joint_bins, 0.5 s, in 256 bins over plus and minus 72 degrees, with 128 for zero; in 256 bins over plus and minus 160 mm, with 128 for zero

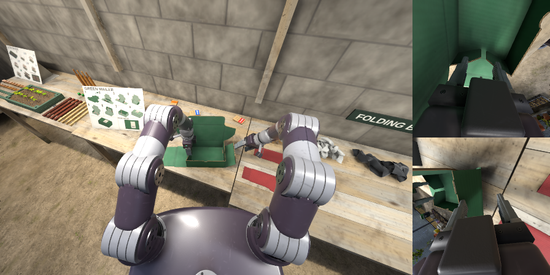R joints 18 37 43 67 53 43 -64, 516 -210 927, 21 51 -83, 11 -86 -50, 70. L joints -11 52 16 77 0 33 -79, 524 102 902, 2 0 -100, -100 1 -2, 58. Torso joints 782. Base. Head 0 51. Camera 15 -1 1652, 62 0 -78, 0 -100 0

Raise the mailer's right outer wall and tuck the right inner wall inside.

126 128 128 128 129 127 128 189 128 128 128 128 128 128 128 160 128 128 128 128 128 128
